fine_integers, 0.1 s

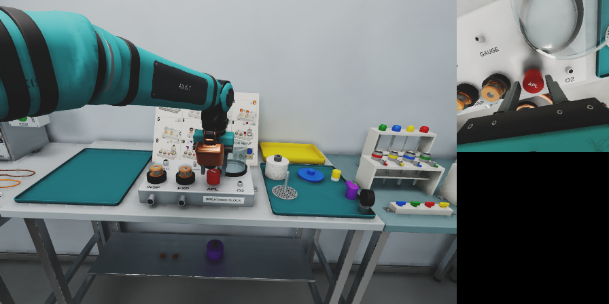R 518 -396 94, 0 0 -100, -37 -93 0, 51. Camera -76 -241 436, 86 -29 -41, -30 -95 4
51837,-39586,9356,30849,-5890,26,5086

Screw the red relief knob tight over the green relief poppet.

51776,-39519,9412,31240,3387,15,5086
